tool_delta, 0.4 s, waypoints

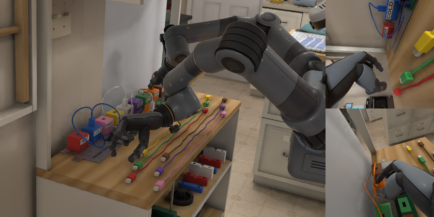R 13 537 1729, -69 68 27, 65 41 64, 4, tips 7 29 123, 24 54 123, 6 45 63, -14 43 56. L -56 549 1141, -29 64 -71, 96 24 -17, 18, tips 16 -22 123, 26 -70 124, 6 -44 75, -13 -40 66. Base. Camera 607, 3 34 94, 100 -8 0

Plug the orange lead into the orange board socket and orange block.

R508489488490488472508t505496500i501510501m500499506r500499505 L500500500500500500501t500500500i500500500m500500500r500500500 B500500500
